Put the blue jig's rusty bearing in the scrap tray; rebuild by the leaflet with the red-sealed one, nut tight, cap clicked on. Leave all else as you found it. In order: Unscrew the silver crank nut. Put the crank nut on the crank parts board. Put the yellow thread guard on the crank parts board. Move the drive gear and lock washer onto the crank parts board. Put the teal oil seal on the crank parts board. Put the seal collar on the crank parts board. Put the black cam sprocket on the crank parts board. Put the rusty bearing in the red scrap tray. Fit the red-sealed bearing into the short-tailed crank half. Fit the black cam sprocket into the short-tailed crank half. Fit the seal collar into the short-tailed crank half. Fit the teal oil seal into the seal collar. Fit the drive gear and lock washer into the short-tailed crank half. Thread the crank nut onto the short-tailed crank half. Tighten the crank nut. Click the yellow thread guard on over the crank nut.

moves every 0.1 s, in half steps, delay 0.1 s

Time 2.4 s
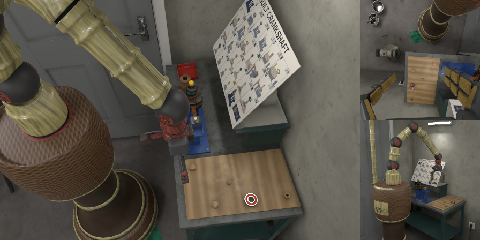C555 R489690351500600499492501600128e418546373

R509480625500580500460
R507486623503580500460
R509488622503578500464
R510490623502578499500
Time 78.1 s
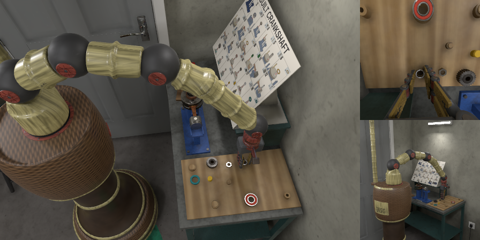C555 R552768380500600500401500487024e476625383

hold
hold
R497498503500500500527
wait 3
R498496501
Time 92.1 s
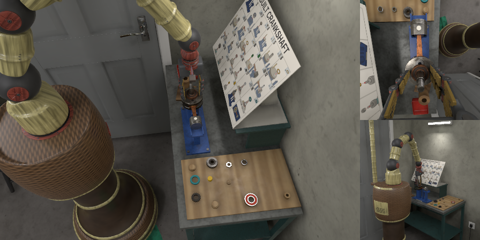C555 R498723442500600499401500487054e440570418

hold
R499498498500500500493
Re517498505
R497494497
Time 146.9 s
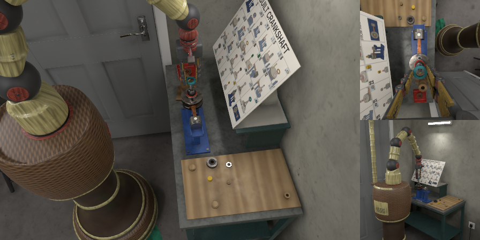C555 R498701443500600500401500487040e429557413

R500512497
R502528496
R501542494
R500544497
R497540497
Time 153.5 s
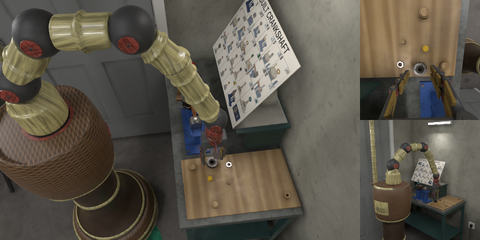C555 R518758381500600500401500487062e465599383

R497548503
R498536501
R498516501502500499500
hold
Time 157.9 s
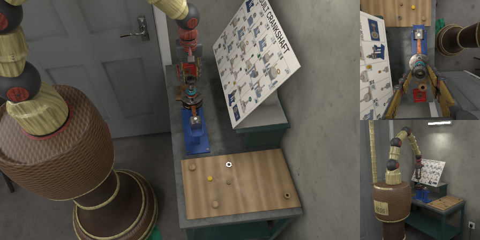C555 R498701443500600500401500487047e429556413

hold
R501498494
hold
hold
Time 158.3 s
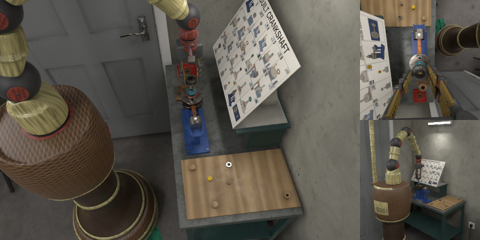C555 R498701443500600500401500487047e430557413

hold
hold
R499500498
R499506498
R499512498
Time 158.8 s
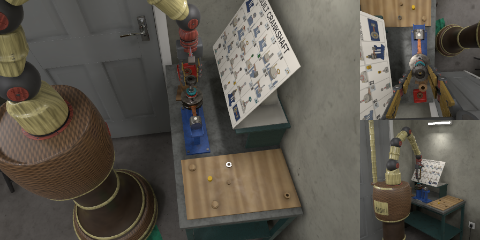C555 R498701443500600500401500487047e430557413

R499512498
R497512497
R497510497
R497508497
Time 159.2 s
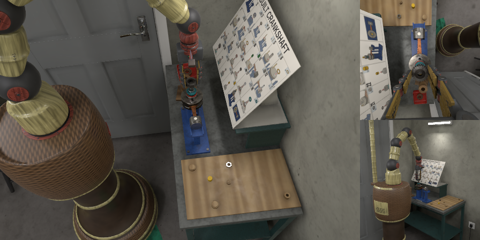C555 R498705443500600500401500487047e432559414

R499506498
R499506498
R499506496
R499506496
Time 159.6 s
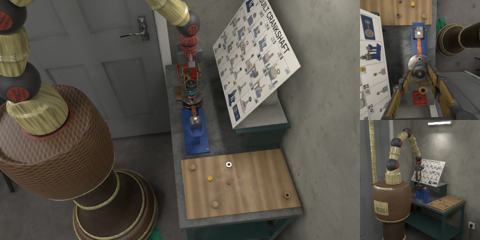C555 R498707443500600500401500487047e432560414

R499506496
R500506497
R500508497
R497508497
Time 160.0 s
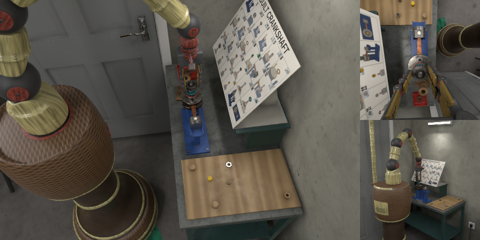C555 R498709443500600500401500487047e434561415

R497508497
hold
hold
hold
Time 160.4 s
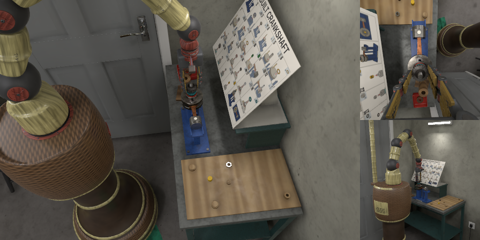C555 R498711443500600500401500487047e435562415

hold
hold
hold
R497494497
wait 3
R497504497
R497512497
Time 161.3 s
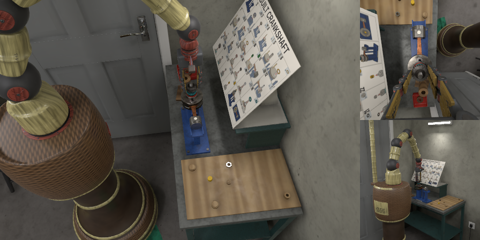C555 R498712443500600500401500487047e435562415

R497512497
hold
hold
R498498494500500500510
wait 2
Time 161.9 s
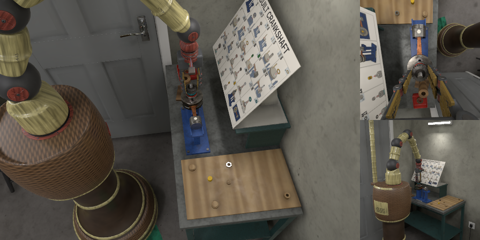C555 R498713443500600500401500487047e435563416

hold
hold
R499496498
R500494500
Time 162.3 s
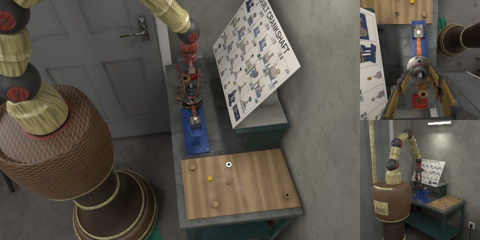C555 R498714442500600500401500487058e436563415

R500478500
R499458498
R499440498
R498432494
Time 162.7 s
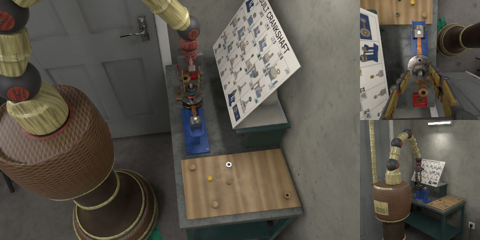C555 R498710442500600500401500487057e434561415

R496436483500494500500
R495450465498486501500
R495468437500480503500
R498482409501476502500
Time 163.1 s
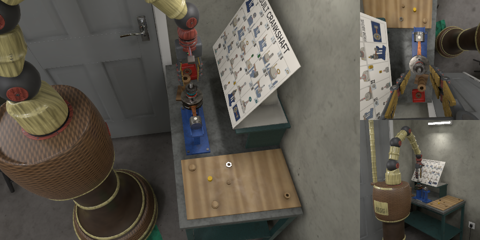C555 R497697438500600500402500481057e427553409

R505500393500472500500
R514512388500470500500
R525526392500470500500
R536536398500470500500
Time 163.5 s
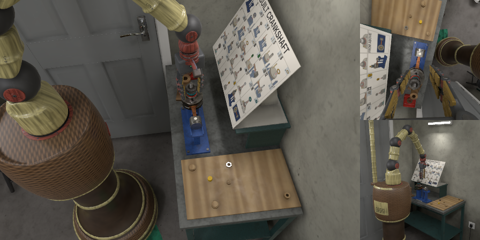C555 R498697419500600501407500464057e427552401

R545546407497470500500
R549554414497470500500
R553560423499470498500
R558564429499470498500
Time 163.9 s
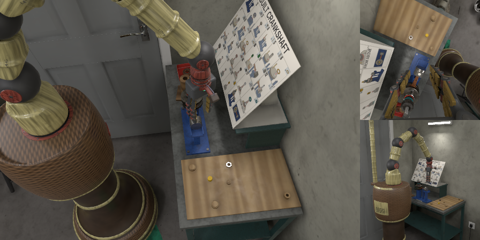C555 R509708397499600500418499442057e441562391

R562570440499470498500
R562576447500470497500
R560582456500470497500
R558588463499470496500
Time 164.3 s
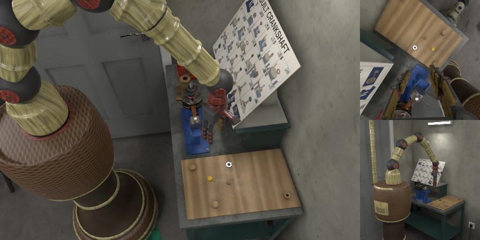C555 R520721386498600501431500428057e451573386

R553594473497470497500
R546598481497472497500
R535598487500472497500
R525592493500474497500
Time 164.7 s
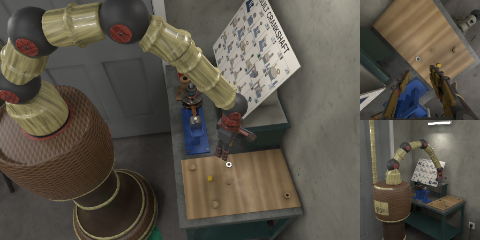C555 R533743379499600500450499414057e466596382

R513572497500480497500
R504550502499486496500
R500524503
hold
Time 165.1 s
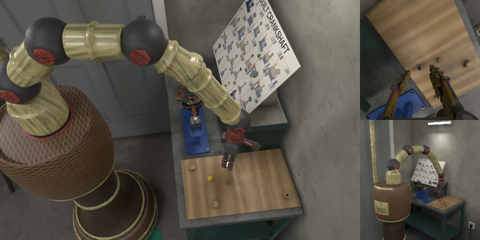C555 R535757378499600500461500408058e469605381

hold
R497496503500500500500
hold
R498502501500500500477
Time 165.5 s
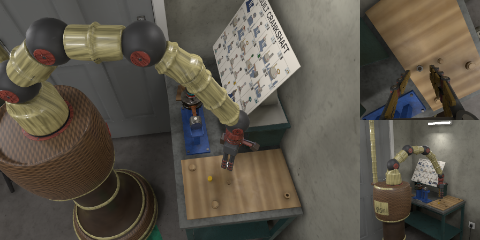C555 R535758378500600500462500408057e469606382

R498522501
R497542503
R497546503
R498534501
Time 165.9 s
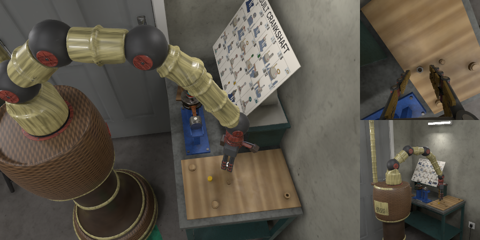C555 R535763378499600500462500408055e471610382

R497516500
hold
R497496500499500498497
hold
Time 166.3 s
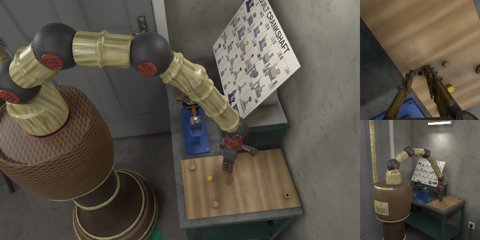C555 R535768378500600500462500408035e472615382

hold
hold
R498496501
R498496504
R498496504500500500503
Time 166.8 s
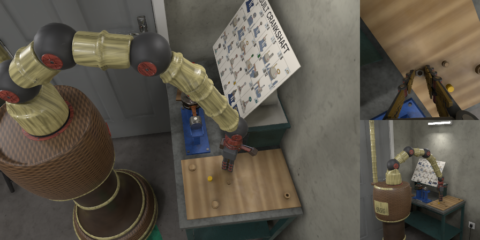C555 R535768378500600500462500408032e472615382

R498496504
hold
hold
hold
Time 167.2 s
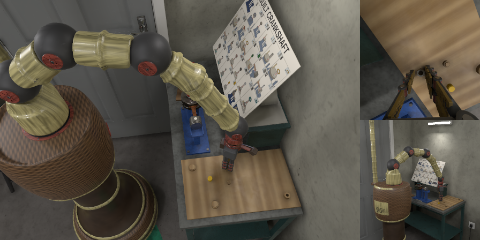C555 R536768379500600500462500408033e472615382

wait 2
R496496498
hold
R496496498
hold
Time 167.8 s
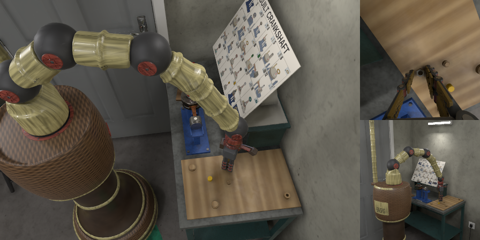C555 R535768379500600500462500408035e472615382

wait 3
R497496500500500500483
hold
hold
R498496501
hold
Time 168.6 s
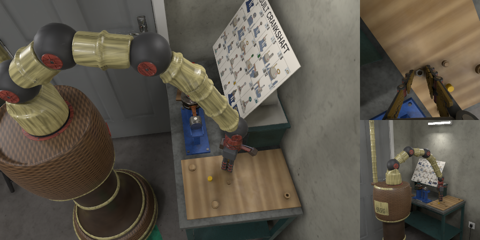C555 R535768378500600500462500408033e472615382

hold
R497496500500500500493
hold
R498480501
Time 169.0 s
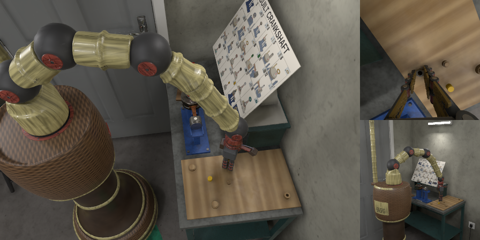C555 R535768378500600500462500408021e472615382

R498454501
R497424503500496500500
R491406505500490500500
R486394509500484500500
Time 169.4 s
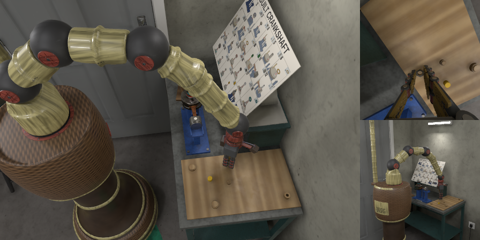C555 R535758378500600500464500407021e468604382

R480386514500482500500
R474386521501482502500
R466388531500480503500
R457394543500482503500
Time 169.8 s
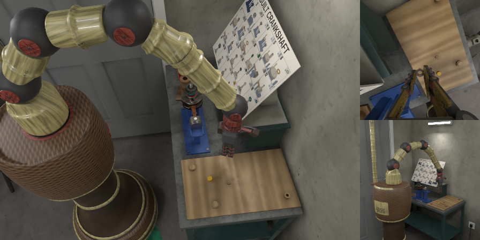C555 R531735382501600500475500403021e459584385

R452400552500484503500
R447408559500484503500
R443414567501484502500
R440424575501484502500
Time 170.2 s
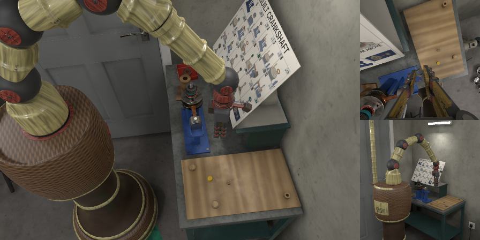C555 R523718391501600499486500401021e450572389

R440432582501484502500
R441442589500482503500
R445452597500480503500
R447462603501478502500
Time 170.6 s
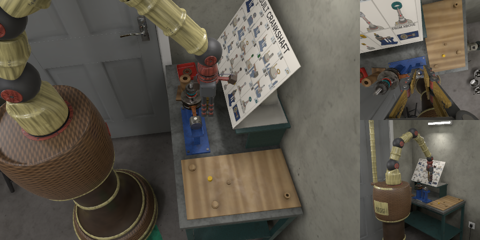C555 R510703409501600499499499400021e435558399

R449470606501476502500
R455482606501476502500
R464494604501478502500
R474508585501482502500
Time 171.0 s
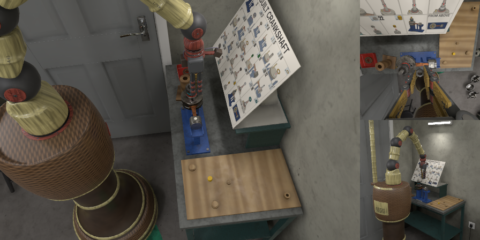C555 R501698429501600499514499401021e429555406

R484518559503486500500
R492518532503492500500
R498508510
hold
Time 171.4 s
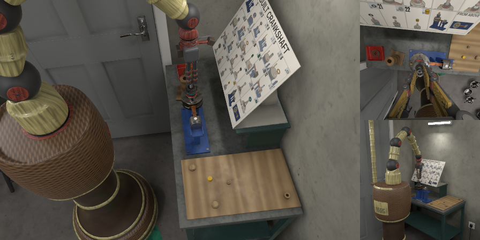C555 R498701443500600499524499403021e429557413

hold
hold
hold
hold
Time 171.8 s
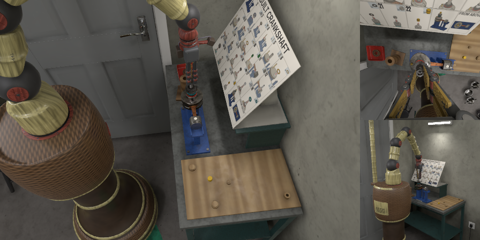C555 R498701443500600500524500403021e429557413

R499498496
hold
hold
hold
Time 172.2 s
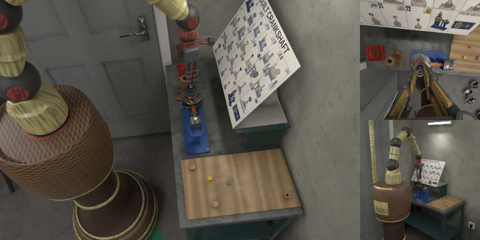C555 R498701443500600500524500403021e429557413

R499504498
R500512497
R500516497
R500512497
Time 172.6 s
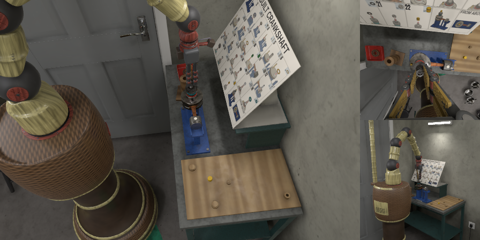C555 R498704443500600500524500403021e431559414

R497504497
hold
hold
hold
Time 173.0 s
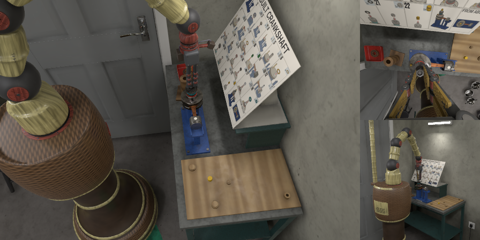C555 R498705442500600500524500403021e431559414

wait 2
R499510498
R499520498500502500500
R497518497500518500500
R500504497500542500500
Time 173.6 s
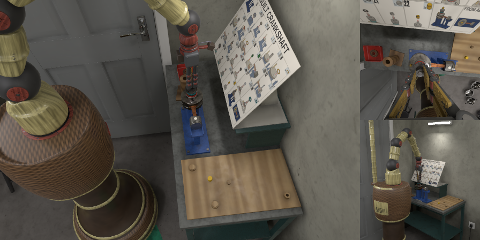C555 R498707443500600500523500403021e432560415

R497498497500574500500
R497498497500598500500
R497498497499612498500
R500498497499614498500
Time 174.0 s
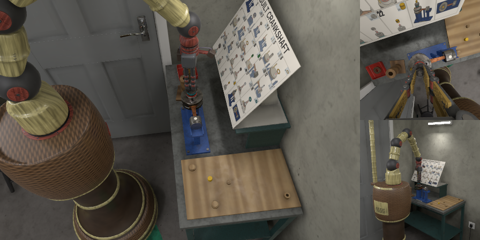C555 R498708443500600500476500403021e433561414

R500498497499614498500
R499498496500616500500
R499498496500616500500
R497498497498614501500
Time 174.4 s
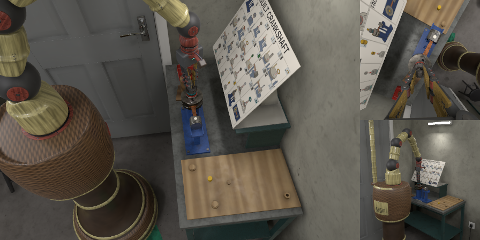C555 R498708443500600500408500461021e433561414

R497498497497614500500
R497498497497616500500
R497498497500616500500
R499498496500614500500
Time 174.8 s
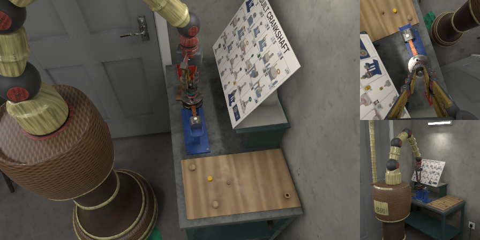C555 R498708443500600500405500531021e433561415

R499498496500614500500
R497498497500616500500
R497498497497616500500
R497498497497614500500
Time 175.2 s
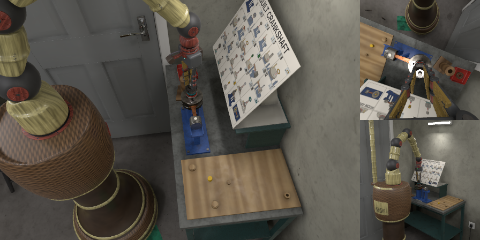C555 R498708443500600500469500595021e433561414

R497498497500614500500
R497498497500616500500
R497498497497616500500
R499498498497614500500
